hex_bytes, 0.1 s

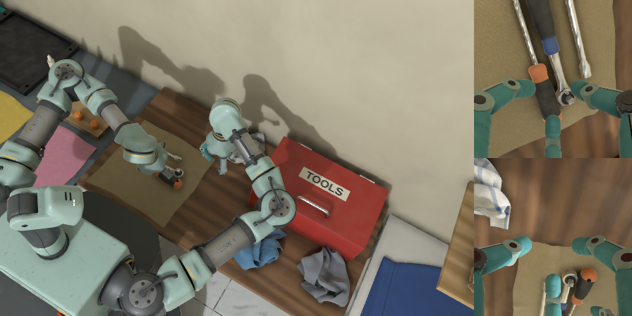R 57 1115 663, 0 100 0, -75 0 -66, 48, tips 0 -34 147, 27 15 147, -27 15 147. L -129 1147 655, 13 93 33, 22 -35 91, 44, tips 0 30 146, 26 -15 147, -26 -15 147. Base. Camera 1232, 9 85 52, 99 -10 0

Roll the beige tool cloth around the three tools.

7D68008158057FE859B138008267FE80880F8047F280880484D8688078418077AAB19800800800800800800800800800800800800
